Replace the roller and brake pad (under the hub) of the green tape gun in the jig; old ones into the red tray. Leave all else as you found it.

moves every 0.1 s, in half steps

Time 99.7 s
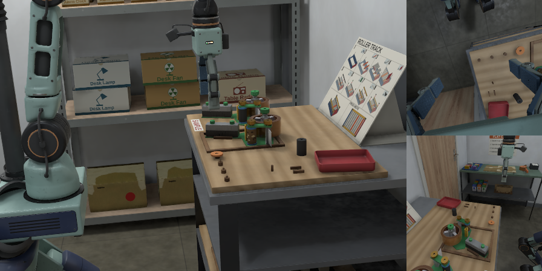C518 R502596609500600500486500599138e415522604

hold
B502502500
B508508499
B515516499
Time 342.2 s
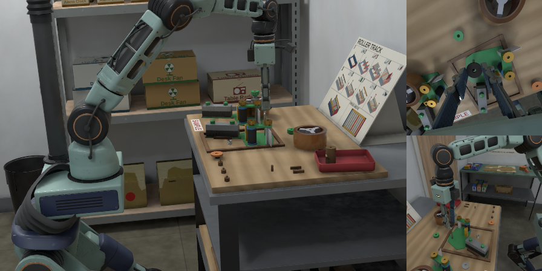C518 R546621699501600500492500400034e480542641

R554496420500504498500
R561508412500504498500
R563514407499506496500
R564514405499506496500
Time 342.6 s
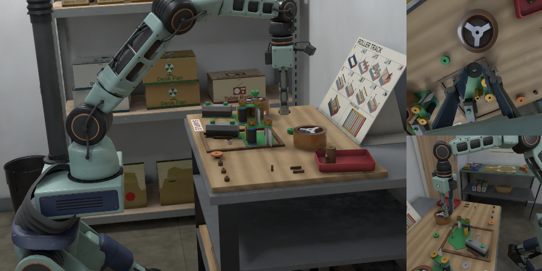C518 R559622681502600500489500401034e483544634

R561514410499504496500
R561516412499504496500
R563516407498506496500
R563514409498506496500
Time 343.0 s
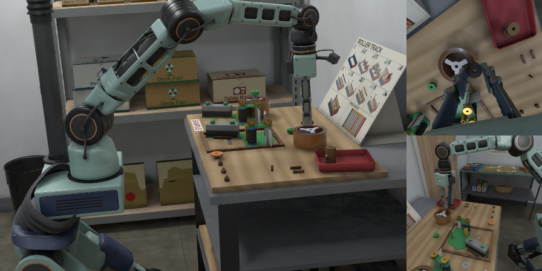C518 R572625661504600500485500401034e488549627

R563514407499506494500
R563514407499506494500
R560514414499504496500
R555514422498504496500
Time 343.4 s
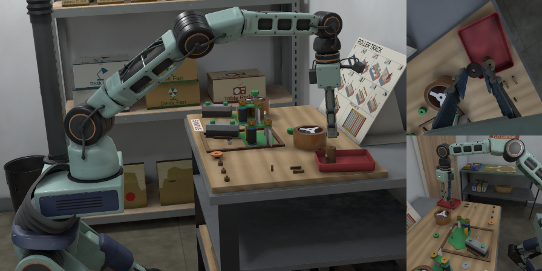C518 R586628641507600499481501402034e495558622

R541510440498504496500
R527504462
R512502482
hold
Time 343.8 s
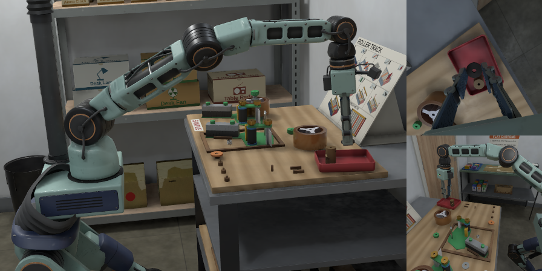C518 R592629632508600498479500402034e499564621

hold
hold
R502512500500500502500
R502526500501500504500
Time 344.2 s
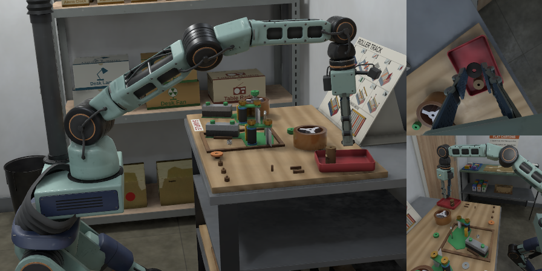C518 R592630632508600498479500402034e500564621

R504544499503500508500
R504554499503500510500
R502552502501500510500
R500540502501500506500
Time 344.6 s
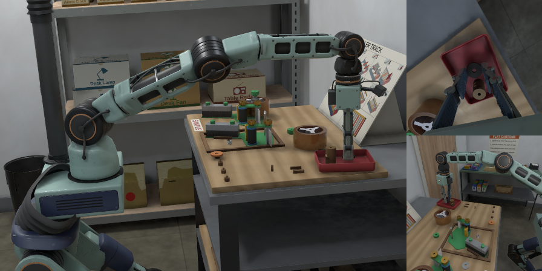C518 R593641632501600500479500402034e504573622

R498526500
R500516498
hold
hold
